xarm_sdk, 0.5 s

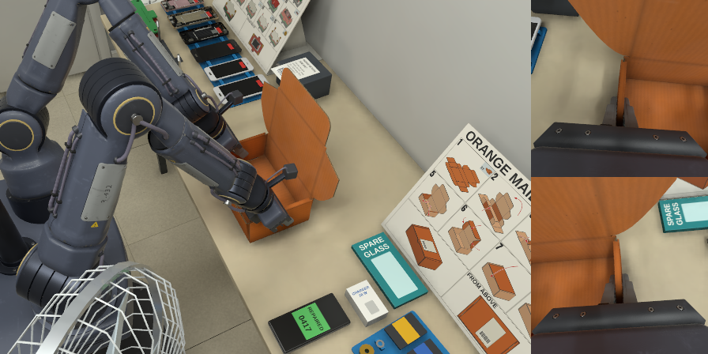R 520 -152 42, 54 1 -84, 1 -100 -1, 10. L 515 73 43, 55 0 -84, 1 -100 1, 9. Base. Camera 149 -735 977, 31 57 -76, 90 -44 3
right.set_servo_cartesian([519.9, -152.2, 41.7, -179.4, -32.6, 0.1])
right.set_gripper_position(74)
left.set_servo_cartesian([515.2, 72.7, 43.0, 179.4, -33.2, 0.6])
left.set_gripper_position(69)
base.move(0.0, 0.0, 0.0)

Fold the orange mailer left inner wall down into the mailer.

right.set_servo_cartesian([519.9, -152.1, 35.3, -180.0, -32.9, 0.8])
right.set_gripper_position(0)
left.set_servo_cartesian([515.9, 73.1, 37.1, 180.0, -33.1, 0.7])
left.set_gripper_position(1)
base.move(0.0, 0.2, 0.0)
